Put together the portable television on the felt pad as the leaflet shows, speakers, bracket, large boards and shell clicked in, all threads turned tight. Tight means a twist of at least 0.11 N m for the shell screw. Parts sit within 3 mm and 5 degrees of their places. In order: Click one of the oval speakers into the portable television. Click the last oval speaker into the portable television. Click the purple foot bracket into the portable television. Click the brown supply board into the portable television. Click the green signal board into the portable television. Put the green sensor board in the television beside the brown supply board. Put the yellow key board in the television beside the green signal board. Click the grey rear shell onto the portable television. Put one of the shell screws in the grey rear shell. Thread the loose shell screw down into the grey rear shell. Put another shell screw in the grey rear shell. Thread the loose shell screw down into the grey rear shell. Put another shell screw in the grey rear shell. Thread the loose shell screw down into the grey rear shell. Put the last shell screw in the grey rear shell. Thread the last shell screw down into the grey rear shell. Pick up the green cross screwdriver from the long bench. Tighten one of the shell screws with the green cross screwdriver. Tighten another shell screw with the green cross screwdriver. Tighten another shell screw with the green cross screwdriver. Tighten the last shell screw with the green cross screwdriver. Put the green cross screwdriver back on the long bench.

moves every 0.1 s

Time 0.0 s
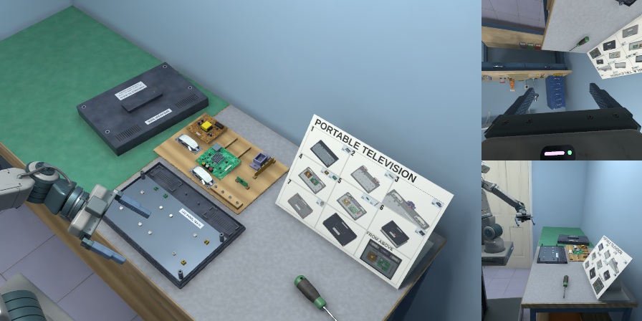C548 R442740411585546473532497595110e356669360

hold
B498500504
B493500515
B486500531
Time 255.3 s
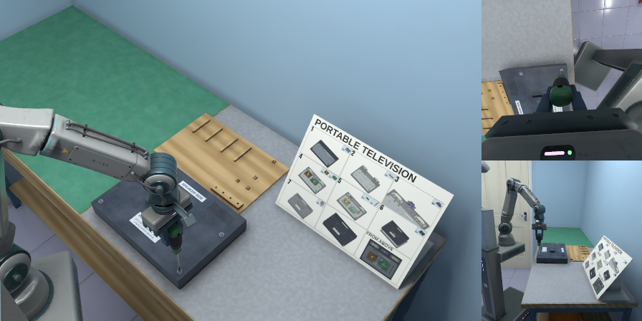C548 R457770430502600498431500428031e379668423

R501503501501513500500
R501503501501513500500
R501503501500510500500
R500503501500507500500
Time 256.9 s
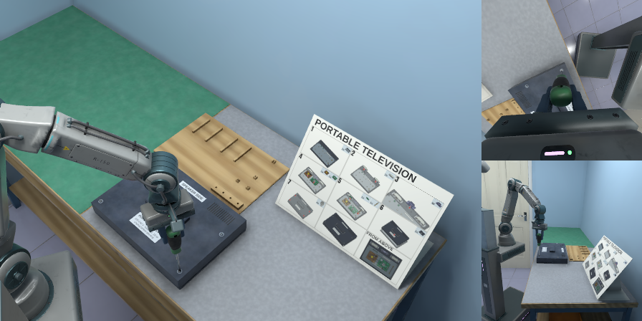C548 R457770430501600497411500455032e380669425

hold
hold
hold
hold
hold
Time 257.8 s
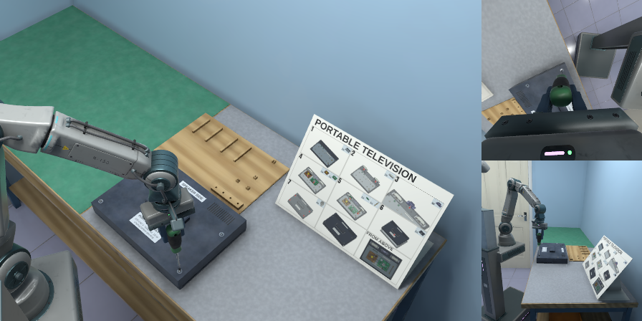C548 R457768430501600497412500453031e379669424

R506492499499494500500
R516490497497483499500
R528488494495471498500
R540489490492459498500
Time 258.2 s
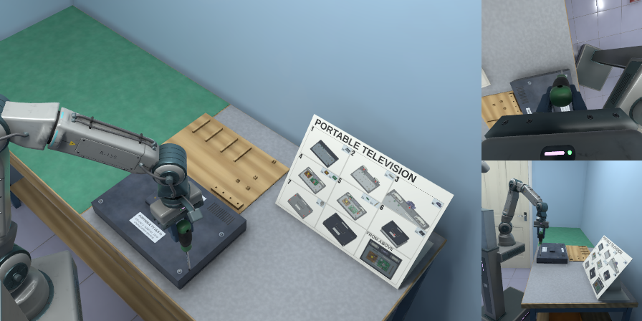C548 R465764429504600493429498429031e381670426

R549491488490452498500
R554495487489449499500
R555499486488450501500
R556503485487451503500
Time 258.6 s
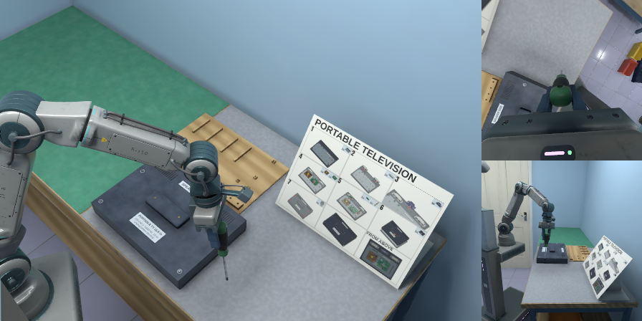C548 R487762423512598483491484402031e395675432

R557505485486452504500
R557505485486453504500
R556505485486453505500
R556505485484453507500
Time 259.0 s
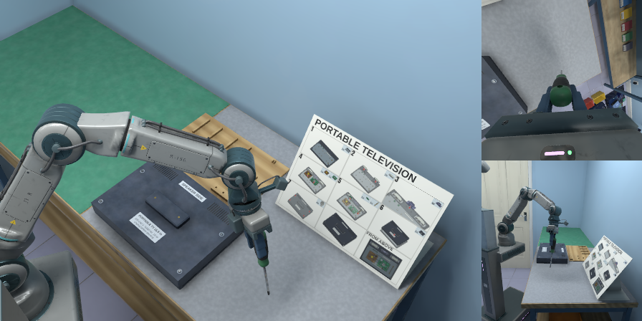C548 R510765417520595474555468423031e412684433

R557506485483454508500
R558507486482454509500
R557506485482455510500
R557506485481456511500
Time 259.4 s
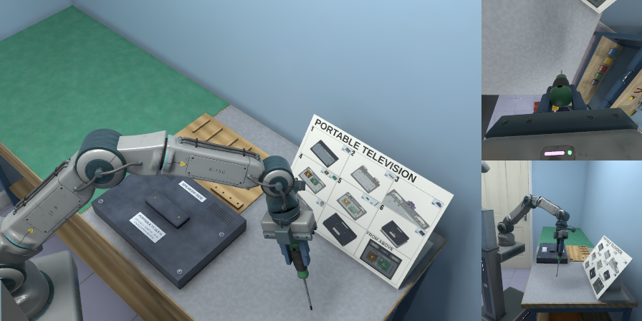C548 R534767411526590465592466481031e429698430

R556508486480457511500
R547516491477460510500
R534525498475464508500
R514539508472470504500
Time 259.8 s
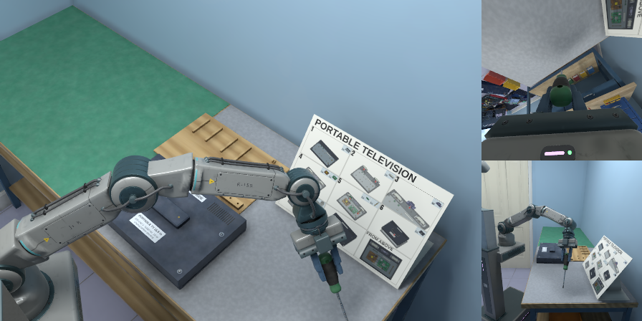C548 R551776408536581453590483540031e443716427

R499549515470475500500
R491550516474482499500
R491541513481489499500
R494527506489495499500
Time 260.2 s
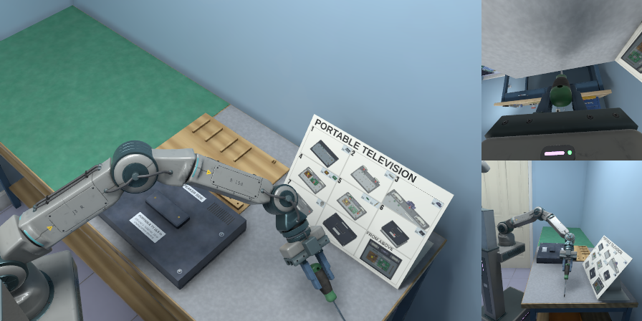C548 R548795413548563439578500562031e439721444

R497513503
R499503501499499499500
R499501500
R499500500500500500500
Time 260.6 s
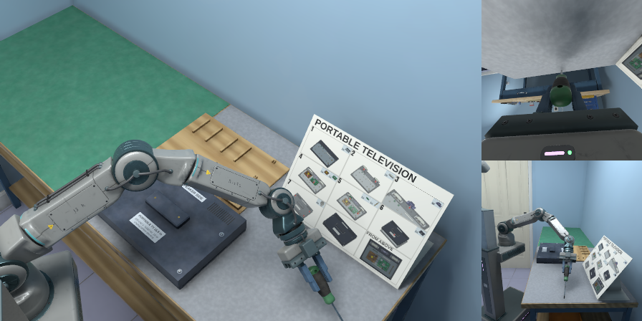C548 R548797413550561439578500563031e439724448

hold
hold
R498504503500500500508
R496509505
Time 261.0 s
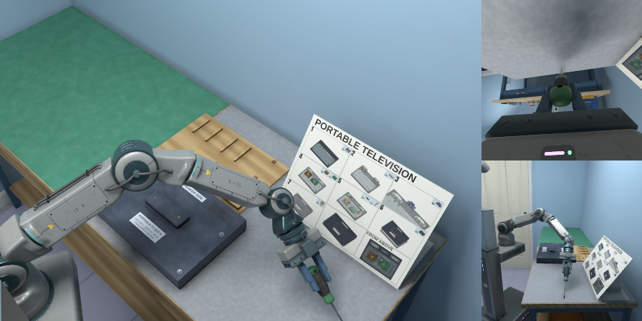C548 R548797414550561438578500563032e439724448

R494517508
R492525510
R491529510
R492530509
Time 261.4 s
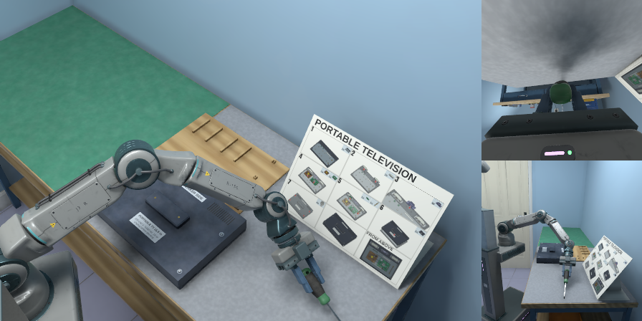C548 R544808418550561438578500563032e438728452

R494528506
R496525504
R498517503
R499510502
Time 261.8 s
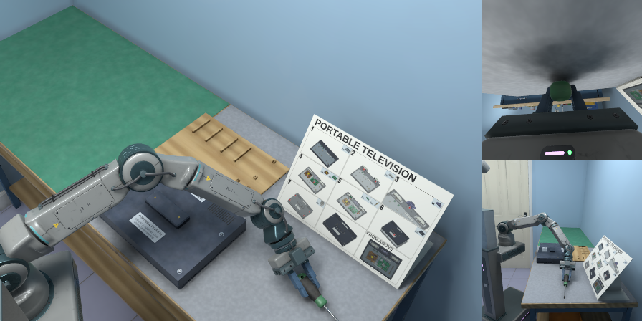C548 R543816419550561438578500563032e439734455

hold
R499502500
hold
hold
R500500500500500500520
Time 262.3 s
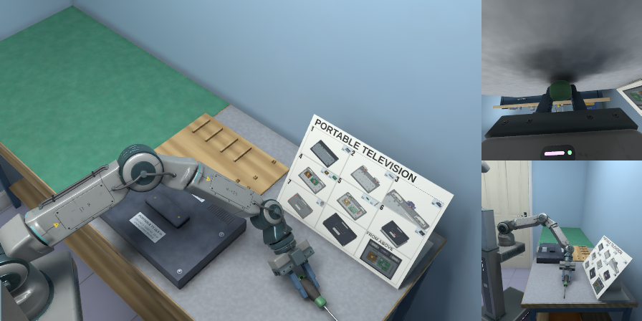C548 R543817420550561438578500563033e439735455

hold
hold
hold
R499497500
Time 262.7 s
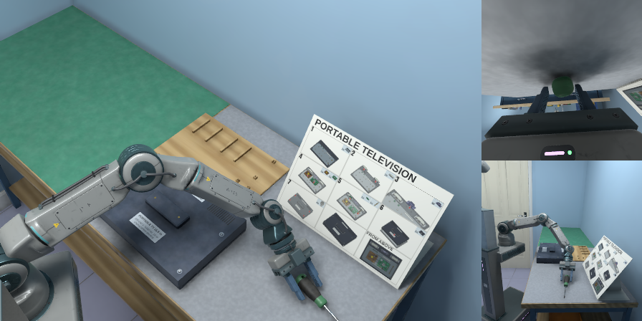C548 R543817419550561438578500563052e439735455

R498494502
R496487505
R494479507
R490471508503499500500
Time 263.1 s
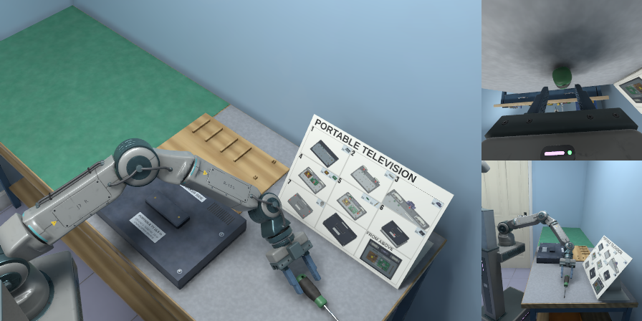C548 R541811422550561439578500563052e437731456

R485467507506498499500
R478463505510496497500
R472459502514494496500
R468457501518493495500
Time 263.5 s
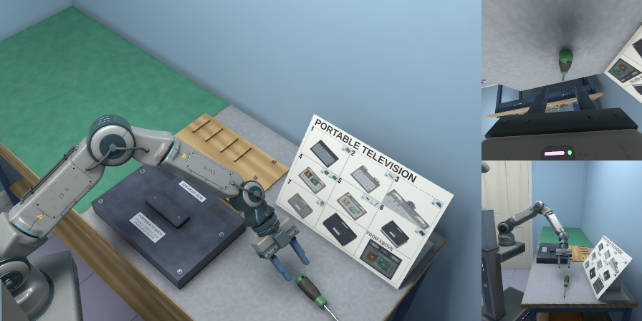C548 R532795423557568453573486567052e427711454

R468458499518493495500
R472466501515494496500
R480475501511495497500
R489486500507497499500
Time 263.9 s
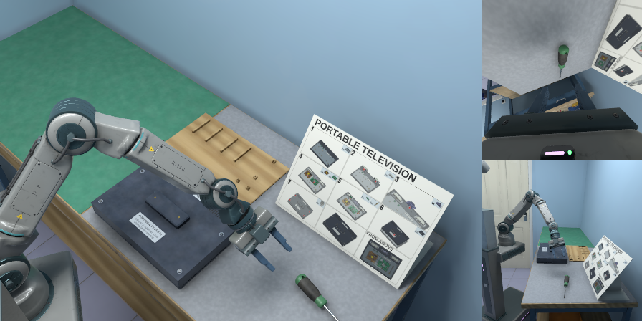C548 R521782424564572472566469569052e413690445

hold
hold
R500500501
hold
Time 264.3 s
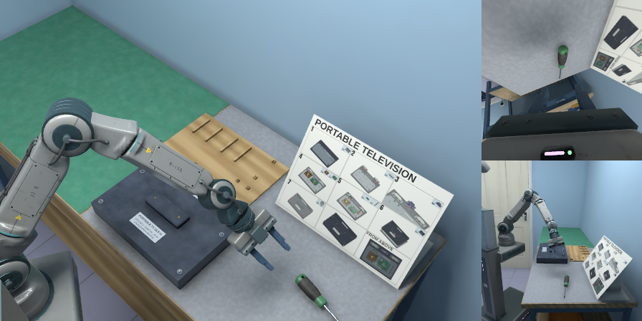C548 R521782424563572473566468568052e412688442

hold
hold
hold
hold
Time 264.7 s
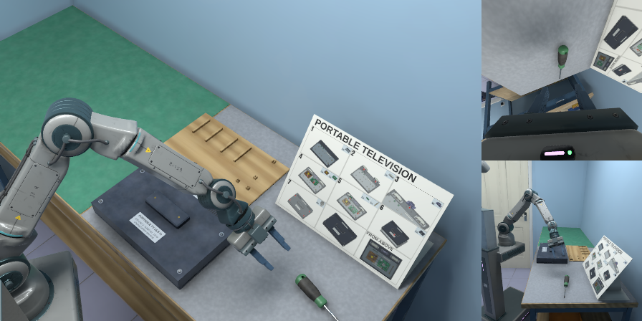C548 R521782423563572473566468568052e412688442

hold
hold
hold
hold
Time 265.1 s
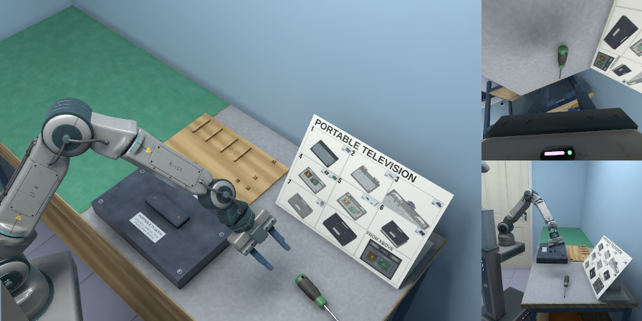C548 R521782423563572473566468568052e412688442

done
